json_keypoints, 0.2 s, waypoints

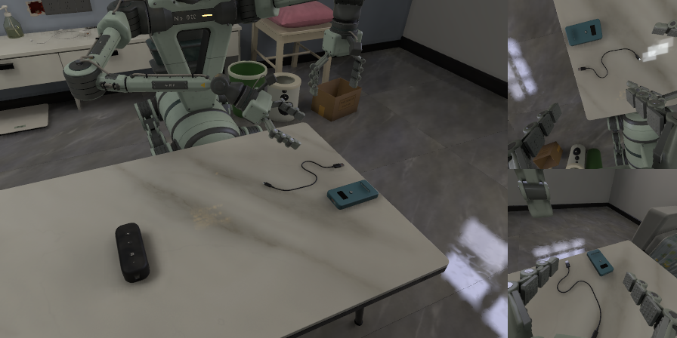R 649 128 177, 46 75 -48, 83 -56 -7, 116. L 599 251 250, 0 0 -100, 0 -100 0, 116. Camera 1332 -316 688, -71 32 -62, 40 92 2
{"right": {"points": [593.8, 38.8, 234.7, 592.6, 166.2, 181.9, 705.1, 90.4, 171.7]}, "left": {"points": [598.8, 250.6, 370.5, 598.8, 182.6, 250.4, 598.6, 318.6, 250.5]}}

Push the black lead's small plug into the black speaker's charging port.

{"right": {"points": [591.5, 24.8, 223.0, 589.8, 134.9, 140.0, 687.7, 41.6, 125.7]}, "left": {"points": [598.7, 250.7, 370.6, 598.7, 182.7, 250.6, 598.6, 318.7, 250.6]}}
